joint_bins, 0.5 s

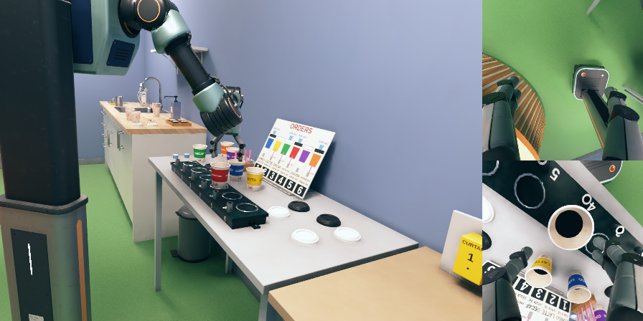R joints -3 36 109 37 -102 -67, 396 -382 165, 0 0 -100, 20 98 0, 94, tips 0 -56 146, 12 55 147, -12 55 147. L joints -7 50 121 51 -103 114, 371 380 225, 1 0 -100, 0 -100 0, 126, tips 0 75 145, 12 -74 147, -12 -74 147. Torso joints 915. Base. Camera -809 -648 459, 96 17 -24, 19 -98 7

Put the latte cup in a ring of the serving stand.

192 121 30 114 143 70 190 128 128 128 128 128 128 128 128 128 125 132 130 131 131 130 255 128 128 128 128 128 128 128 128 128 128 128 128 128
